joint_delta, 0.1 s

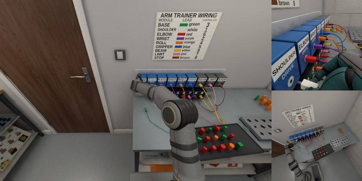R joints -1 38 24 79 103 -69 -16, 646 32 180, 72 -6 -69, -9 -100 0, 3, tips 14 27 105, 13 49 105, 6 37 55. Torso joints 534. Base. Camera 25 158 667, 77 -1 -63, -1 -100 0

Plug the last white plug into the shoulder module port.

R506514509463525489445497t500506498i501494498m500500499 B500500500
